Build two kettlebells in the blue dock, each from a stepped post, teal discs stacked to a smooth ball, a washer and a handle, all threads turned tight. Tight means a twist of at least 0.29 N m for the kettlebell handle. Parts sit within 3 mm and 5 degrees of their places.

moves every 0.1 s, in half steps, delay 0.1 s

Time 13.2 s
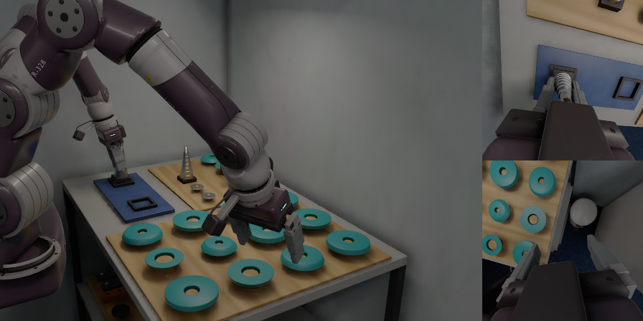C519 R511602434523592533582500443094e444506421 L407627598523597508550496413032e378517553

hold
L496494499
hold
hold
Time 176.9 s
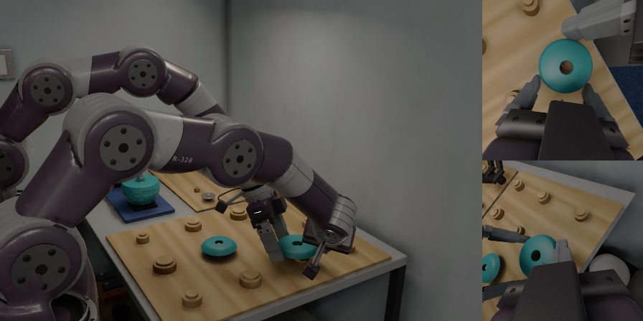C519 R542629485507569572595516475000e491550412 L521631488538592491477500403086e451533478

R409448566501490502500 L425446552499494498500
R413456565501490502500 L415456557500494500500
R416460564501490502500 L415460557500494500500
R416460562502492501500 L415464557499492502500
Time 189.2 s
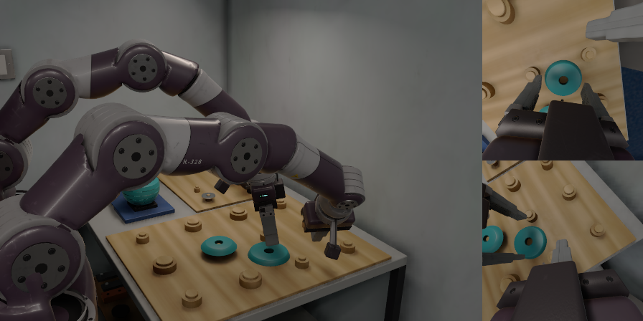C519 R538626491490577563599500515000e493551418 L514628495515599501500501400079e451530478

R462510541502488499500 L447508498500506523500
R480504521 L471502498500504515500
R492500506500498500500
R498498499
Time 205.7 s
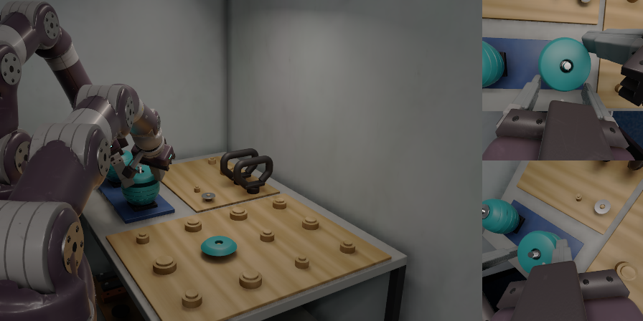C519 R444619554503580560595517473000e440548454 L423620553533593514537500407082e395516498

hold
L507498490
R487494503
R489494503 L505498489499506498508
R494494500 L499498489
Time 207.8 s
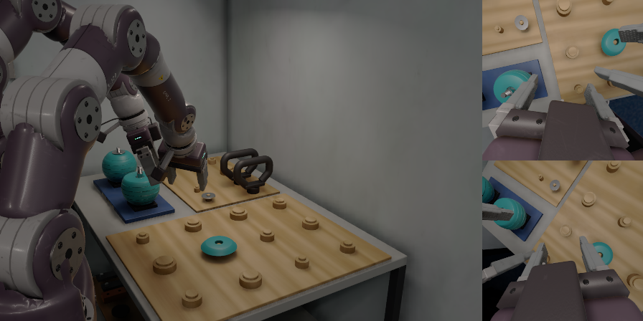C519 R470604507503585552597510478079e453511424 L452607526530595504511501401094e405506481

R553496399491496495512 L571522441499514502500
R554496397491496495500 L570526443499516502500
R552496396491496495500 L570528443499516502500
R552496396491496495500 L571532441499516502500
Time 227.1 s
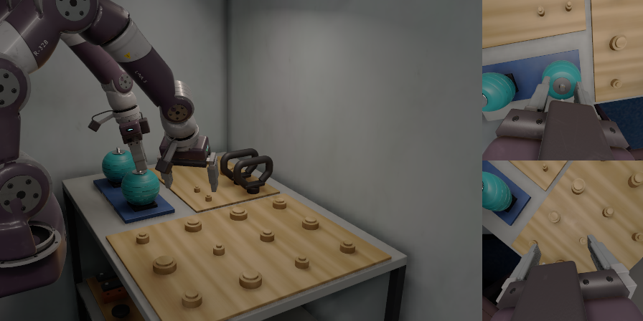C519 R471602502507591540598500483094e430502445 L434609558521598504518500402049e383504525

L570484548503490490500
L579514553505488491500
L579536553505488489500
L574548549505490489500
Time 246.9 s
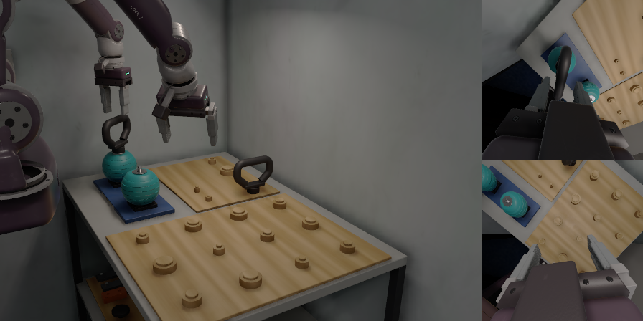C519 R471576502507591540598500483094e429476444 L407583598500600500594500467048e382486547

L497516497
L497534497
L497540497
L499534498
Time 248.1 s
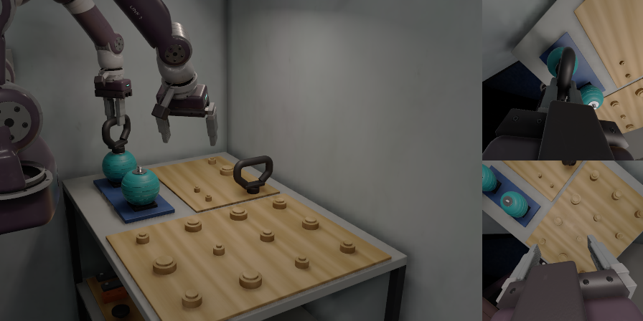C519 R471576502507591540598500483094e429476444 L407592598500600500594500467022e383490550

hold
L501498498500520500500
L501498498500542500500
L501498498502558501500
L501498498502566501500
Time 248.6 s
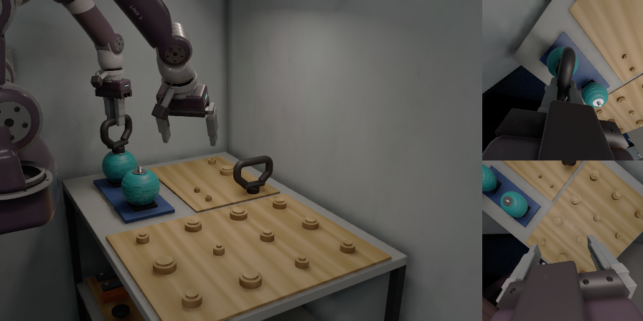C519 R471576502507591540598500483094e429476444 L407592598500600500588500453022e383490550

L501498498502564501500
L501498498500558500500
L501498498500548500500
L501498498502540501500
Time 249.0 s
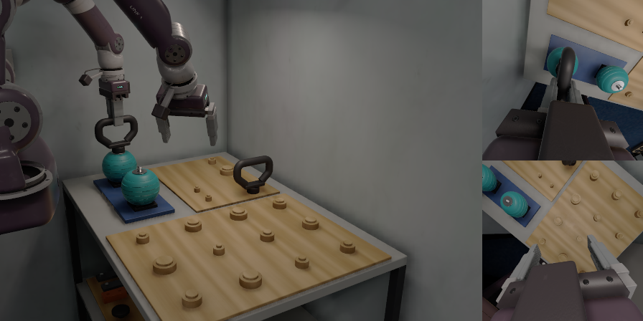C519 R471576502507591540598500483094e429476444 L407592598500600500554500416022e383490551

L501498498502538501500
L501498498502538501500
L501498498500536500500
L501498496500538500500
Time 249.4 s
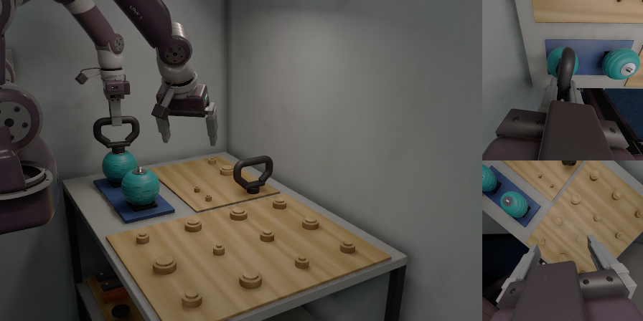C519 R471576502507591540598500483094e429476444 L407592598500600500531500405022e383490551

L501498496502538501500
L501498496500538500500
L501498496501530498500
L501498496501520498500
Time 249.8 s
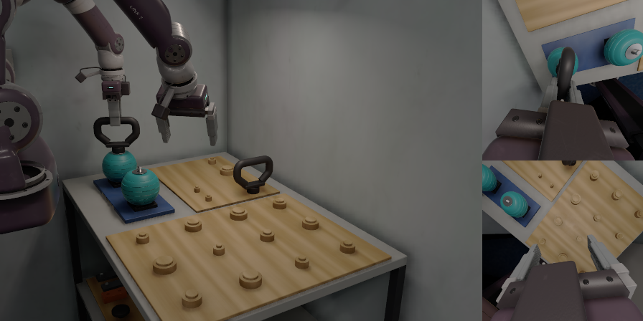C519 R471576502507591540598500483094e429476444 L407592598500600500503500400022e383490551

L499498498500494500500
L499498498
hold
hold
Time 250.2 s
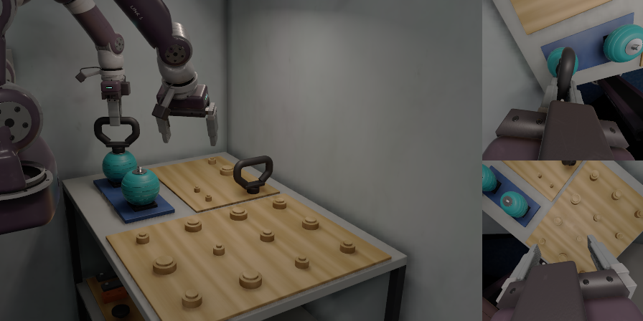C519 R471576502507591540598500483094e429476444 L407592598500600500502500400022e383490551

hold
L499498498500496500521
hold
hold
hold
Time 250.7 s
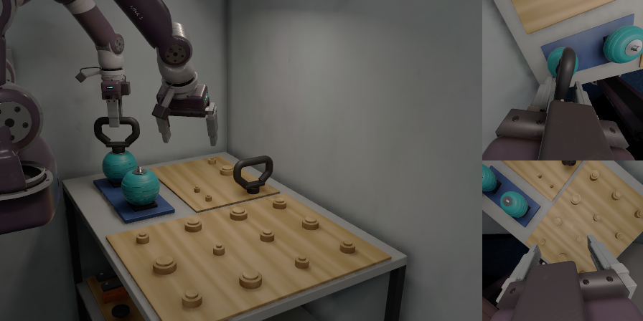C519 R471576502507591540598500483094e429476444 L407592598500600500504500400043e383490551

L499488496
L501468496
L518450497501498498500
L548442492502494492500
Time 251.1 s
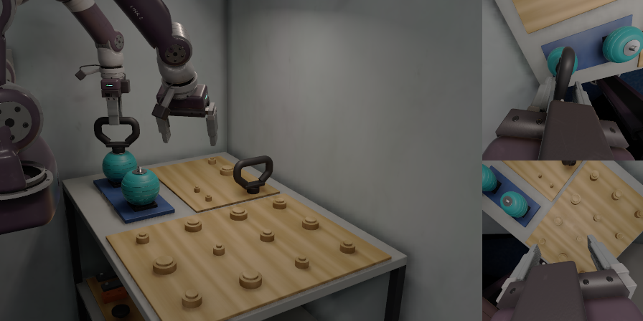C519 R471576502507591540598500483094e429476444 L407588598500600500505500400043e383487548

L577450490505490489504
L597474487504488487500
L607494488504486485500
L607506488504484485500
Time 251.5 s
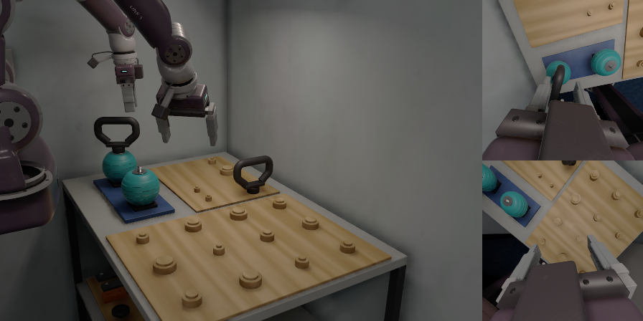C519 R471576502507591540598500483094e429476444 L422580596507600503511502401047e386486546

L605514489504486485500
L605520489505486483500
L605524488505486483500
L603526487505486483500
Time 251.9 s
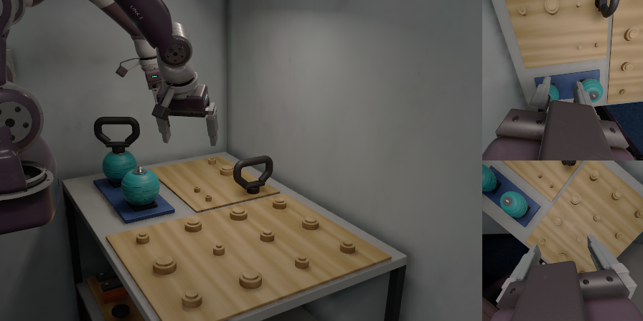C519 R471576502507591540598500483094e429476444 L445583594517598507522503403047e396490546

L603528487505486483500
L603530489505486483500
L602534491507486483500
L600536490507486483500
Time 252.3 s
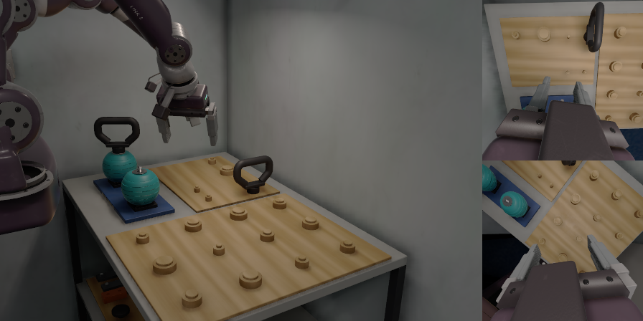C519 R471576502507591540598500483094e429476444 L471590591527595513534503406047e410502546

L600536490505486483500
L599536488505486483500
L598538490507486483500
L596538489507488483500
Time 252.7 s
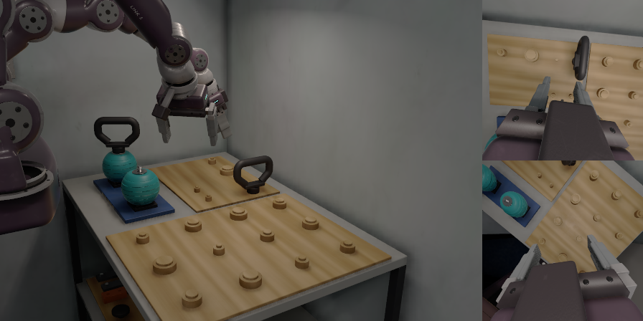C519 R471576502507591540598500483094e429476444 L490597590534592519543502410047e419511545

L586536490504490485500
L566528493504492487500
L543518495503494490500
L518508497
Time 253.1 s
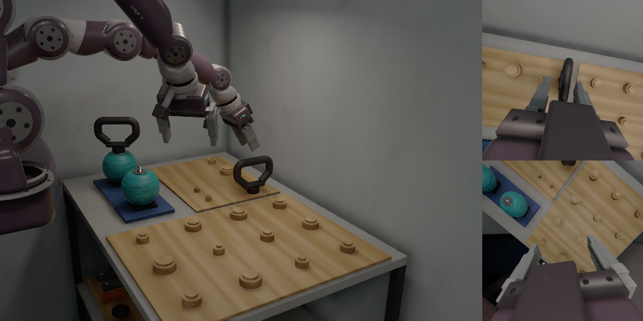C519 R471576502507591540598500483094e429476444 L508605588541588524550501413047e428527543

hold
L498498499
hold
hold
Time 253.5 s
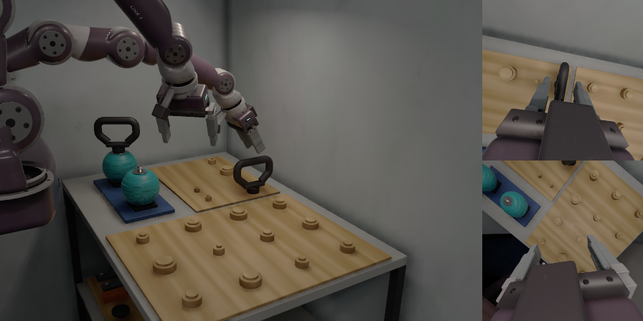C519 R471576502507591540598500483094e429476444 L510606587543587525551500414047e429530543

hold
hold
L498498501
hold
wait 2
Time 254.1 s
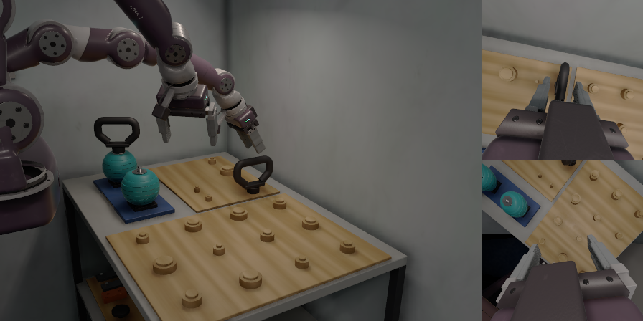C519 R471576502507591540598500483094e429476444 L511606588543587525551500414047e429530543

L497514495
L496532493
L496540493502502501500
L497540497
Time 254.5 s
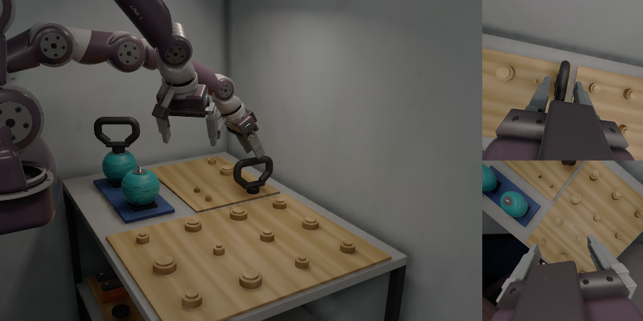C519 R471576502507591540598500483094e429476444 L510611587543587525551500414047e429532543

L499536498
L497530497
L499516498
L498504499
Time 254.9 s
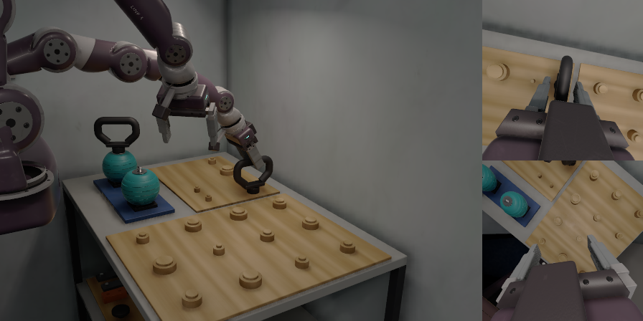C519 R471576502507591540598500483094e429476444 L510619587543587526551501414047e430538543

hold
L496496499501500498466
hold
L499498498
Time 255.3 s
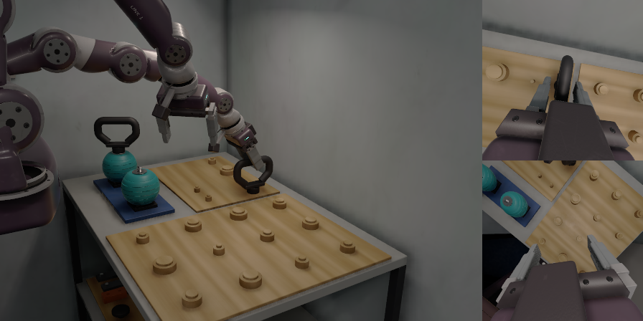C519 R471576502507591540598500483094e429476444 L510619587543586526551500414030e430539543

hold
L498498499
L498484501
L494466498
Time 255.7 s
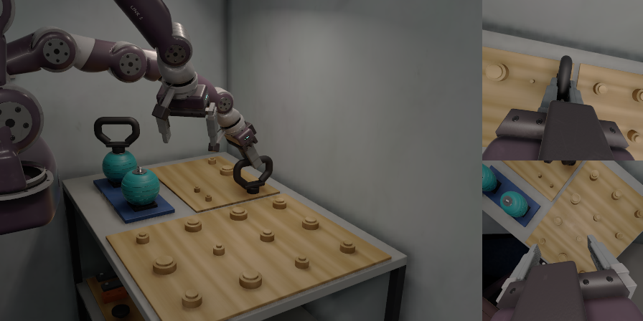C519 R471576502507591540598500483094e429476444 L510618587543587525550500414023e430538543

L479438492500504500500
L457424482500508500500
L435424474500512500500
L418432467500514500500
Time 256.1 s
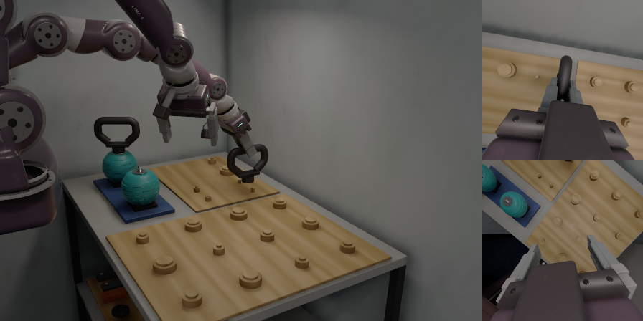C519 R471576502507591540599500483094e429476444 L504607585545586524547500412023e426525542

L410442465500516500500
L410450465499516502500
L408456464499516502500
L406458464499518502500
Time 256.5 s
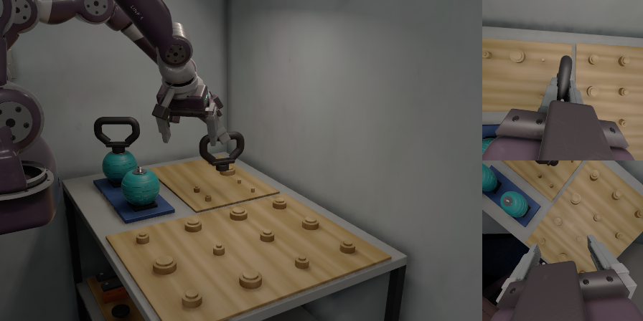C519 R471576502507591540599500483094e429476444 L483595576547586517534500406022e409502537

L404460463499518502500
L405460461500518500500
L405464461500518500500
L405468461500518500500
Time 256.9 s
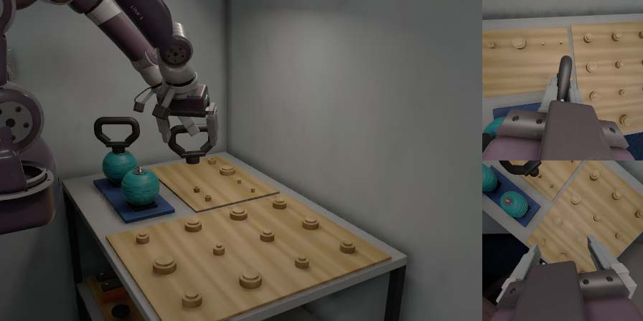C519 R471576502507591540599500483094e429476444 L465588569549586512523500403022e396495532

L405472461500518500500e427470465
L405476459499518502500
L405482459499518502500
L413492463500518500500
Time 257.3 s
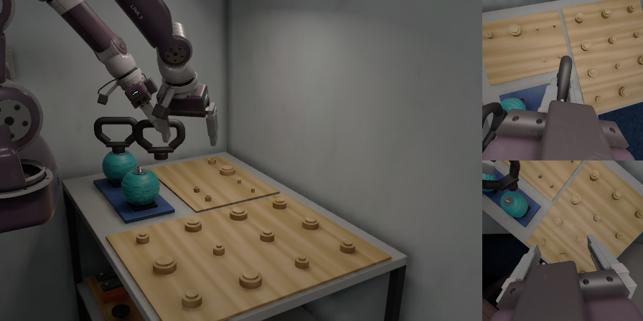C519 R471576502507591540598500483094e430476445 L442583560550587504508500400022e377485523

L437504474500512500500
L463514484499508502500
L484510491
hold
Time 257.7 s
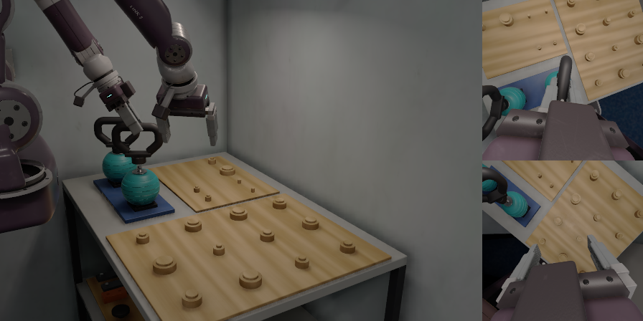C519 R471576502507591540598500483094e430476445 L433586556550587500501500400022e375482523

L496494499
hold
hold
hold
hold
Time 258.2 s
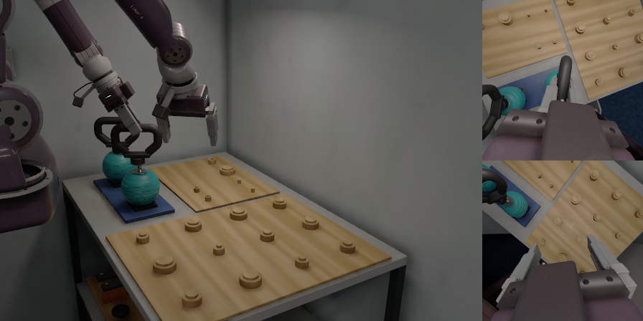C519 R471576502507591540598500483094e430476445 L433586556550587500501500400022e375481523

hold
hold
L499496496
hold
hold
L497494497
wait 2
L499502502e506504508
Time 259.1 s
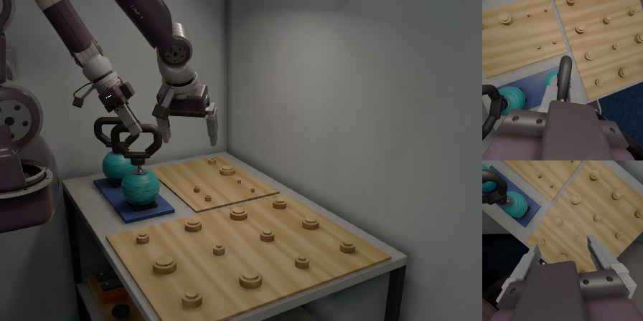C519 R471576502507591540598500483094e430476445 L433586556550587501501500400022e375481523

L501512504e511508513
L499514502e509510513
L498512499e508508510
L497508497501508498500e509506513
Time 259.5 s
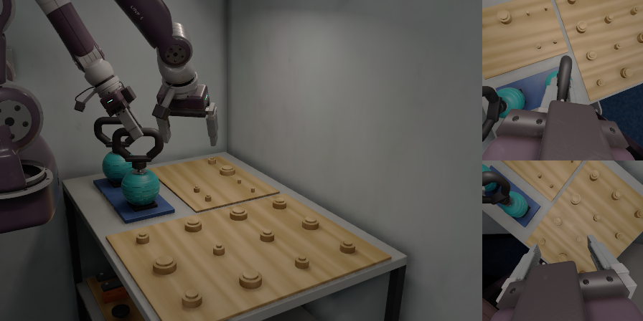C519 R471576502507591540598500483094e429476445 L433589557550587500501500400022e377483526

Re500502500 L497504495501516498500e511502520
L497500497500526500500
L499500498500534500500
L499500498500538500500
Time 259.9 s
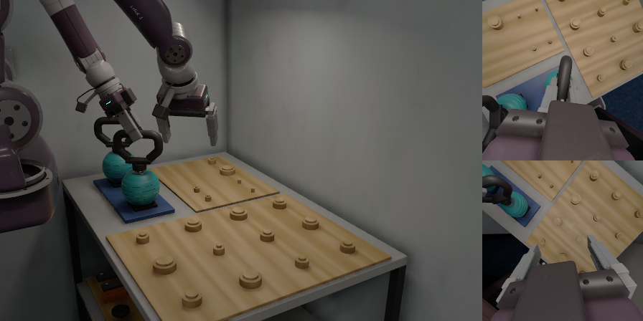C519 R471576502507591540599500483094e429476445 L433590557549587493486500401022e379483529

L499500498502538499500
L499498498502536499500
L499496498501532498500
L499492498501518498500
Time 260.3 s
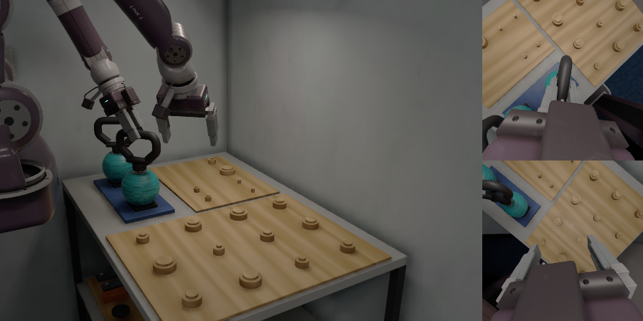C519 R471576502507591540598500483094e429476444 L433590556545587479459500409022e381484535

L501488498
hold
L500488500501500498500
hold
hold
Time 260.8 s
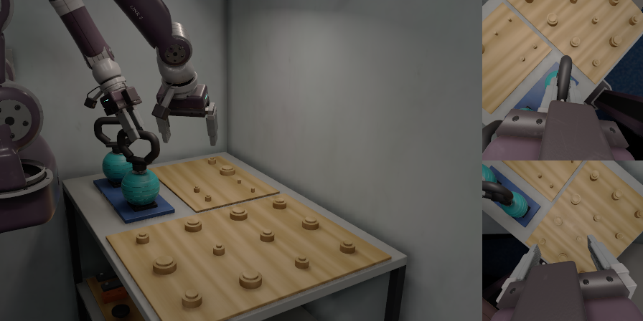C519 R471576502507591540598500483094e429476444 L433590556544587477454500411022e382485536

L500492500
L501500498501500498513
L501502498
hold
hold
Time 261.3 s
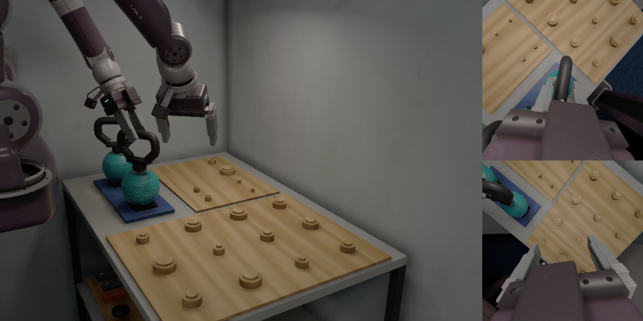C519 R471576502507591540598500483094e429476445 L433590556544587477454500411035e382485536

L498494499
L497474497
L499454498501500502500
L503454505506500510500
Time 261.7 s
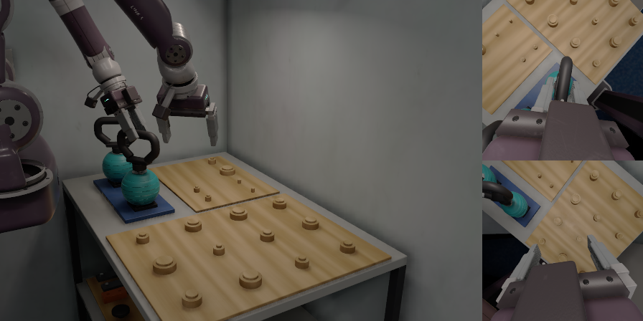C519 R471576502507591540598500483094e429476445 L433588556545587477454500411035e382484535

L507464512509500519500
L510482517513502527500
L513494522514502531464
L512500524516500531500
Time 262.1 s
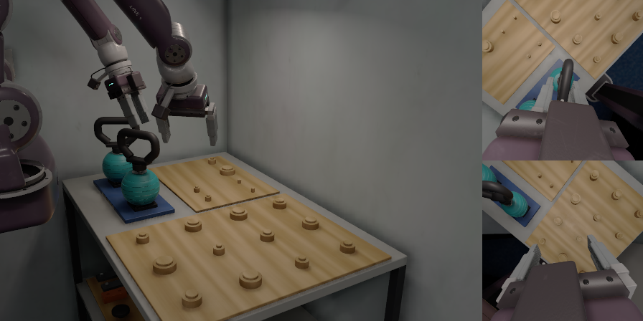C519 R471576502507591540598500483094e429476445 L434581559533593483454500411035e383479532

L512500524516500531500
L511500522516500531500
L512504518517500530500
L518526501511500520500
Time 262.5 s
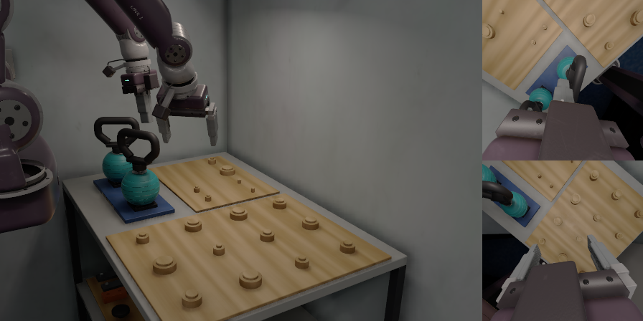C519 R471576502507591540598500483094e429476445 L437581564509599494454499411000e391480533

L526548480506498510500
L522544465
L516526463
L507510475
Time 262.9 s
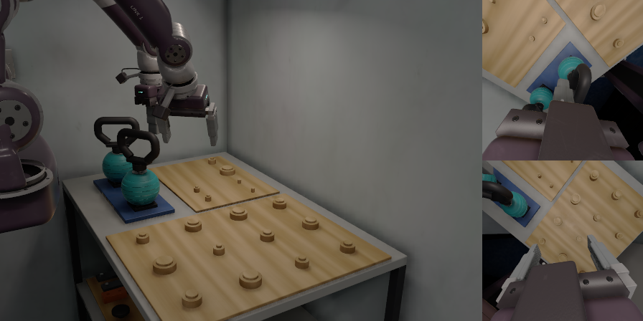C519 R471576502507591540598500483094e429476444 L442589562499600500455500411000e400485533

L501502490
hold
hold
hold
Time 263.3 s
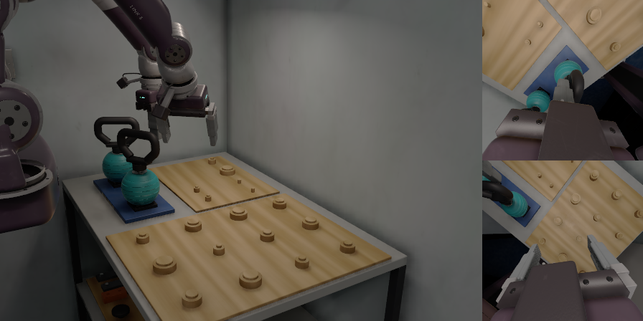C519 R471576502507591540598500483094e429476444 L443591559500600500455500411000e401485532

hold
L498498485500496500500
L492498469500490500500
L473498449500488500500
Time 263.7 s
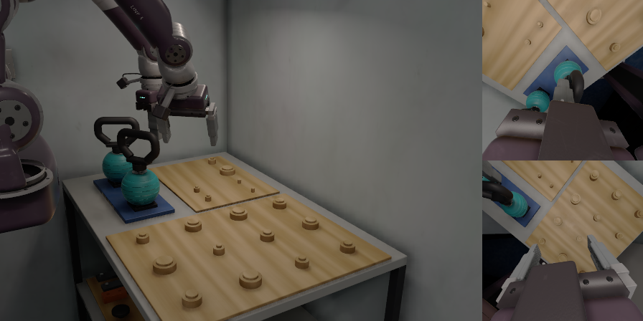C519 R471576502507591540598500483094e429476444 L443591558500600500456500410000e401485532

L449498436500488500500
L415498456500488500500
L398498493500486500500
L410498541498486501500
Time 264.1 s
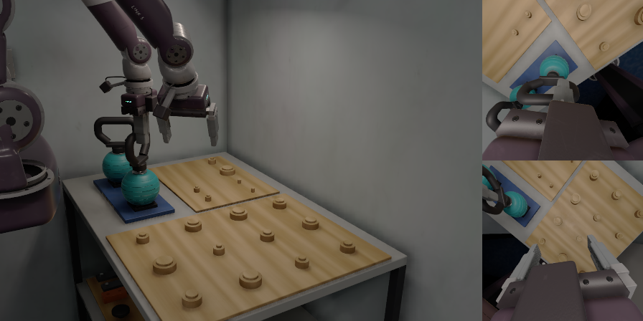C519 R471576502507591540599500483094e429476444 L431591548501600501465501406000e391479526

L445498580498486501500
L499502595499486502500
L548502588501488502500
L586500551502488501500
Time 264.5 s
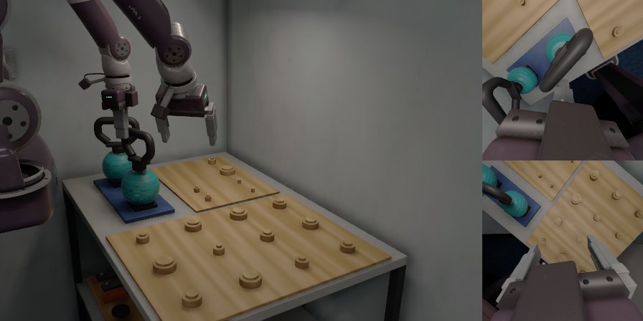C519 R471576502507591540598500483094e429476444 L424591564501600499475499403000e392482535

L597500502502486501500
L579498447502486499500
L545498411502486499500
L490498402501488498500
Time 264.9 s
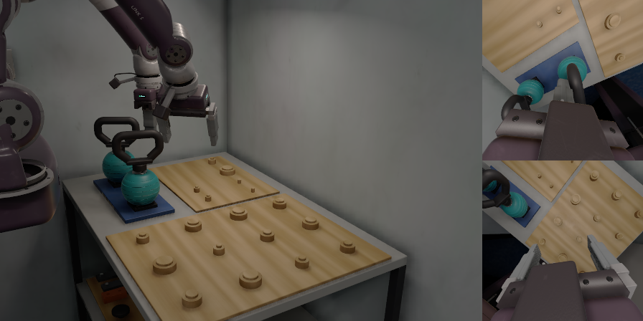C519 R471576503507591540598500483094e429476444 L440591564499600500484499401000e399485534

L442498416501488498500
L411496461500486500500
L401498512498486499500
L423500562498486501500
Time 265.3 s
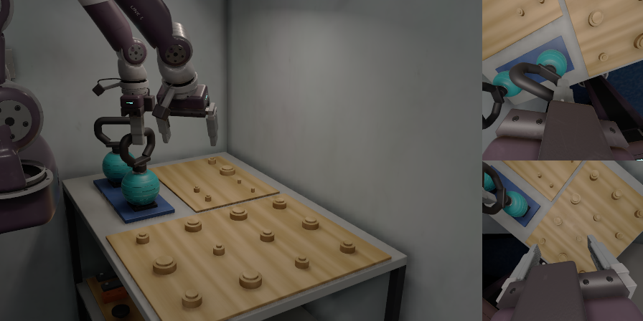C519 R471576502507591540599500483094e429476444 L428591548500600501495501400000e390479526

L464500594499486502500
L520500595499488502500
L566500576502488501500
L590500527502486501500
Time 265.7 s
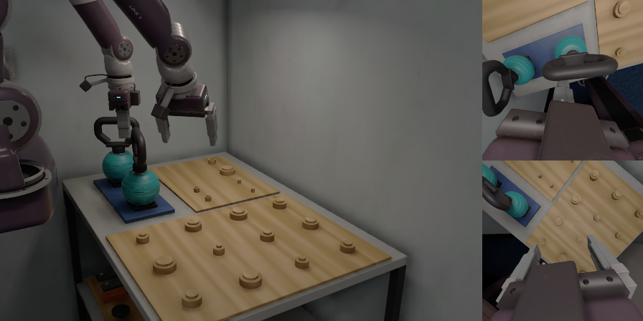C519 R471576502507591540598500483094e429476444 L423591564501600499504499400000e390481534

L596498477502486501500
L566498427502488501500
L523498401502488499500
L468498406501486498500
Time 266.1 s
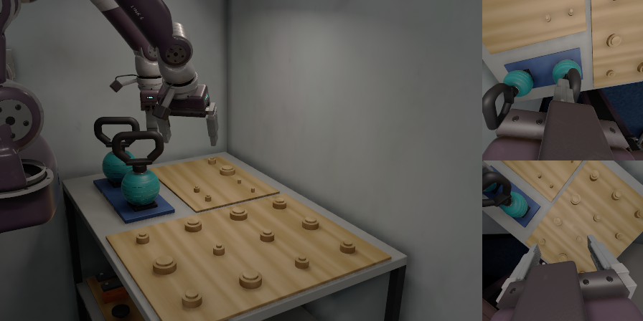C519 R471576502507591540598500483094e429476444 L441592559499600500515501401000e400484530

L425498434499486498500
L405498484499486498500
L404500534498488501500
L441500577498488501500
